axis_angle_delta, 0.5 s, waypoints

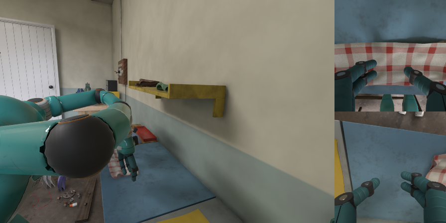R 452 -178 89, 14 0 -99, -17 98 -3, 40, tips 0 -29 146, 12 28 147, -12 28 147. L 465 86 50, 0 -1 -100, -2 -100 1, 52, tips 0 35 146, 12 -34 147, -12 -34 147. Base. Camera 335 -725 427, 42 89 -18, 91 -42 4

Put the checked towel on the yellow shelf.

right position: 0.0 0.0 0.0; rotation: -0.34 0.24 0.91 0.2; gripper: 4.1; thumb: 0.0 0.0 0.0; index: 0.0 0.0 -0.1; middle: 0.0 0.0 0.0
left position: -0.9 1.5 -3.3; rotation: 0.02 -0.02 1.00 2.3; gripper: 5.2; thumb: 0.0 0.0 0.0; index: 0.0 -0.1 0.0; middle: 0.0 -0.1 0.0
